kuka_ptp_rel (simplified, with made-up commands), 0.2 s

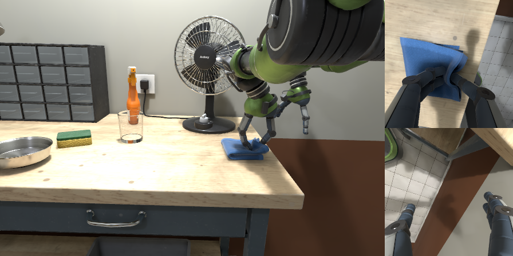R joints 32 22 64 -13 -110 -19, 491 -503 921, 19 -11 -97, 95 -22 21, 126, tips 0 -75 146, 12 74 147, -12 74 147. L joints -40 21 65 37 -88 85, 433 -149 929, 3 4 -100, -67 -74 -5, 11, tips 0 12 146, 12 -15 147, -12 -16 147. Torso joints 813. Camera 83 448 1180, 68 -67 -29, -69 -72 2

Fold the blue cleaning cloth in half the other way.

L: GRIP(1.2)
L: SET_thumb({thumb_x 0.0, thumb_y -2.4, thumb_z 0.2})
L: SET_index({index_x 0.0, index_y 2.5, index_z -0.2})
L: SET_middle({middle_x 0.0, middle_y 1.4, middle_z 0.1})
